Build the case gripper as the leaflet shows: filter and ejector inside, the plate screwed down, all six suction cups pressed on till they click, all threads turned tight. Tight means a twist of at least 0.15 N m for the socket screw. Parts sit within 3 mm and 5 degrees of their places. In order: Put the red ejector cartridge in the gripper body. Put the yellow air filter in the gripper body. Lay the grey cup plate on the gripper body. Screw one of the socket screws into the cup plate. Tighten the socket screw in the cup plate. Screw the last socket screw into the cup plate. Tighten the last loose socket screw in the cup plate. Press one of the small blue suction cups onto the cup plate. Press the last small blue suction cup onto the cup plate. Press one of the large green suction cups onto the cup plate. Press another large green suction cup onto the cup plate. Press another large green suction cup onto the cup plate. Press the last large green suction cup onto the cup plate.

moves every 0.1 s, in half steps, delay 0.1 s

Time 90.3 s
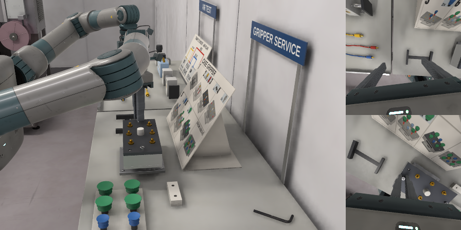C523 R470622532500600501551501414012e466558447 L455610601499600500534500406127e392561654

R499498498500640500500
R499498498500648500500
R499498498502648500500e484460506
R499498498502648500500
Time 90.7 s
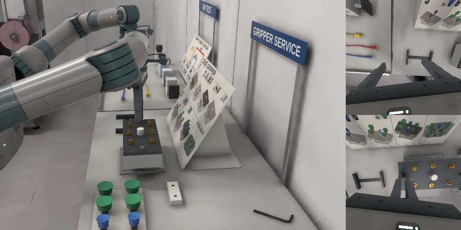C523 R470622532500600500482501402012e464552447 L455610601499600500534500406127e392561654

R498498500502648500500
R498498500502648500500
R498498500502648500500e479456511
R498498500502648500500
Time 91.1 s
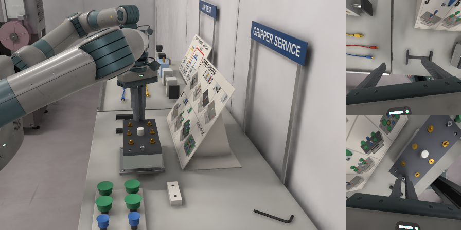C523 R470622532500600500415501447012e461545448 L455610601499600500534500406127e392561654

R498498500502648500500
R498498500500648500500e471452517
R498498500500648500500
R498498500500648500500
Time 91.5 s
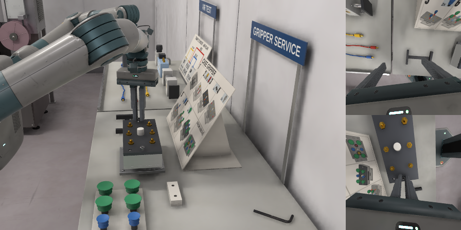C523 R470622532500600501404500528012e457538449 L455610601499600500534500406127e392561654

R500498500502648500500e463448526
R500498500502648500500
R500498498502650500500
R500498498500650500500
